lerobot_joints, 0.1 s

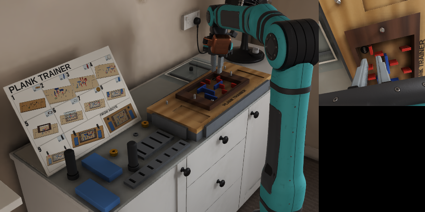R joints 13 2 102 0 76 -128, 652 -140 120, -1 0 -100, -91 -41 1, 19. Camera -563 661 792, 79 -35 -50, -42 -91 -3
{"j1.pos": 13.3, "j2.pos": 1.8, "j3.pos": 102.0, "j4.pos": -0.1, "j5.pos": 76.5, "j6.pos": -127.5, "grip.pos": 17}

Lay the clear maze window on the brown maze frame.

{"j1.pos": 12.2, "j2.pos": 7.7, "j3.pos": 95.2, "j4.pos": 0.2, "j5.pos": 76.9, "j6.pos": -126.6, "grip.pos": 29}
